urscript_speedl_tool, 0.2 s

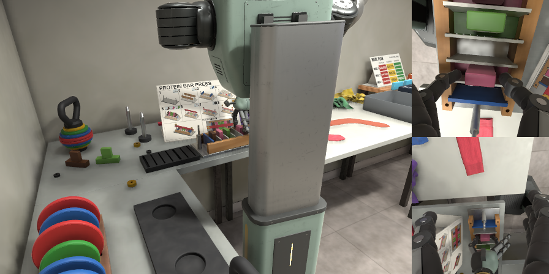R 368 287 1306, -1 100 1, 41 1 -91, 126, tips 0 -75 145, 23 74 147, 0 74 147, -23 74 147. L 140 468 1202, -9 99 -10, -42 5 90, 55, tips 0 37 145, 23 -102 130, 0 -35 147, -23 -102 129. Base. Camera 548, -2 39 92, 100 4 0

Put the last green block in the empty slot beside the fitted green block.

speedl(in_tool([0.000, 0.000, 0.000, 0.00, 0.00, 0.00]), a=5) # right
rq_move(0) # right
set_thumb([0.000, 0.000, 0.000]) # right
set_index([0.000, 0.000, 0.000]) # right
set_middle([0.000, 0.000, 0.000]) # right
set_ring([0.000, 0.000, 0.000]) # right
speedl(in_tool([0.013, -0.001, -0.043, 0.00, 0.00, 0.00]), a=5) # left
rq_move(145) # left
set_thumb([0.000, 0.000, 0.000]) # left
set_index([0.000, 0.000, 0.000]) # left
set_middle([0.000, 0.000, 0.000]) # left
set_ring([0.000, 0.000, 0.000]) # left
set_base([0.000, 0.000, 0.00])
